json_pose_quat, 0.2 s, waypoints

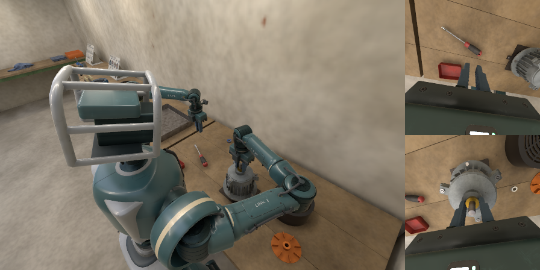R 446 -41 192, 0 2 -100, -1 -100 -2, 29. L 457 276 255, 1 -1 -100, 1 -100 1, 15. Base. Camera -29 -423 869, 46 64 -61, 76 -64 -10
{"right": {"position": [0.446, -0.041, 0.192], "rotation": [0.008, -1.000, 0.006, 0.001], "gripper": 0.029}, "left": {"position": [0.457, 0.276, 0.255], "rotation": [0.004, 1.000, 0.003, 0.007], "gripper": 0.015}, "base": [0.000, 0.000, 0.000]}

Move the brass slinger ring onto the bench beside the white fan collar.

{"right": {"position": [0.446, -0.041, 0.204], "gripper": 0.000}}
